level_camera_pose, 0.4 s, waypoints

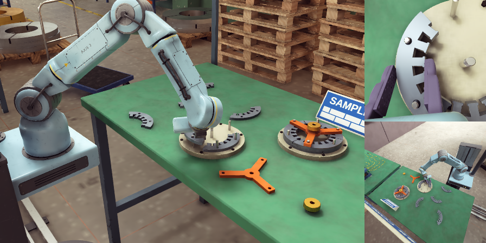R 32 585 1075, -9 68 73, 99 0 13, 38. Base. Camera 636, -1 46 89, 100 2 0
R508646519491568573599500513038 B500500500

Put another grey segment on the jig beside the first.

R508651519490568573599500513027
